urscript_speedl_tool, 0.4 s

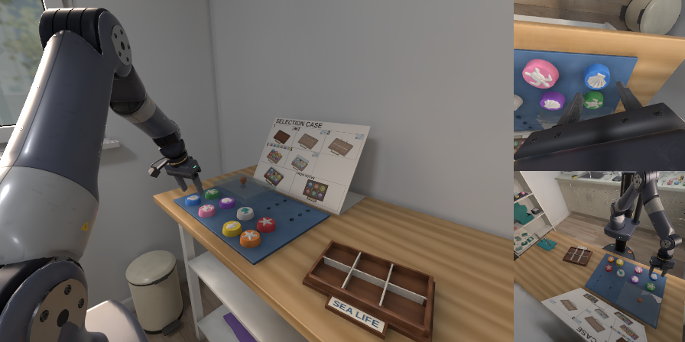R -237 327 757, 15 94 31, -90 0 44, 63. Base. Camera 388, -1 33 94, 100 3 0

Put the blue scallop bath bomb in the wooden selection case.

speedl(in_tool([0.019, 0.000, 0.049, 0.00, 0.01, -0.02]), a=5)
rq_move(109)
set_base([0.000, 0.000, 0.000])
